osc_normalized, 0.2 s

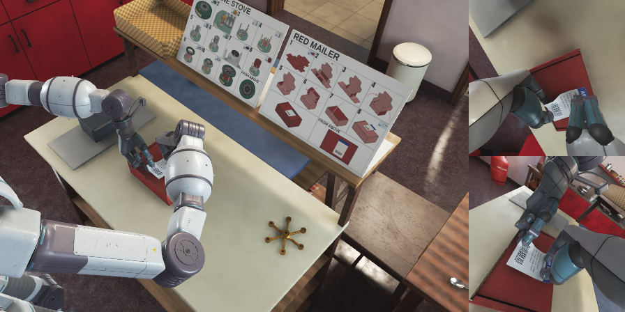R 655 -13 96, 0 2 -100, 10 100 2, 7, tips 21 39 153, 23 78 155, 9 54 93. L 572 15 112, 2 -86 -51, 32 -47 82, 5, tips 22 -40 153, 23 -77 156, 9 -54 93. Base. Camera 85 -883 1302, 47 45 -76, 69 -73 0

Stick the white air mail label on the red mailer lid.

[0.000, 0.000, 0.000, 0.000, 0.000, 0.000, 0.86, 0.000, 0.000, 0.000, 0.000, 0.000, 0.000, 0.000, 0.000, 0.000, 0.001, 0.001, 0.003, 0.000, 0.000, 0.000, 0.92, 0.000, 0.000, 0.000, 0.000, 0.000, 0.000, 0.000, 0.000, 0.000, 0.000, 0.000, 0.000]
